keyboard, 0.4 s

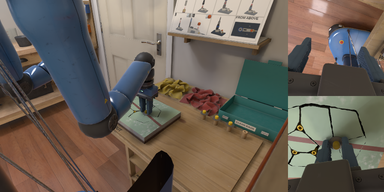R -7 453 654, 0 100 0, 80 0 -60, 24. L -321 406 850, 0 100 0, 78 0 -63, 94. Base. Camera 1318, -2 50 86, 100 4 0

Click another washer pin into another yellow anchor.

R> d10 r17 s3
